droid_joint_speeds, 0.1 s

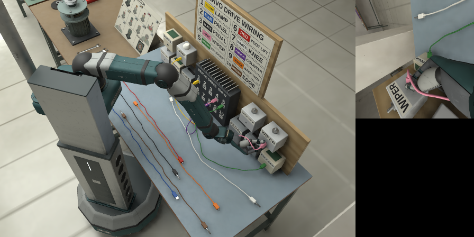R joints 89 77 74 -51 162, 73 -774 982, 21 -89 40, -24 -45 -86, 3, tips 20 32 126, 17 56 127, 7 45 62. Torso joints 767. Base. Camera -734 -624 2158, 57 17 -80, 29 -96 0

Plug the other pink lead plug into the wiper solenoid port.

[-0.01, -0.23, 0.17, 0.40, 0.16, 1.00, 0.000, 0.000, 0.000, 0.000, 0.000, 0.000, 0.000, 0.000, 0.000, -0.001, 0.000, 0.000, 0.00]
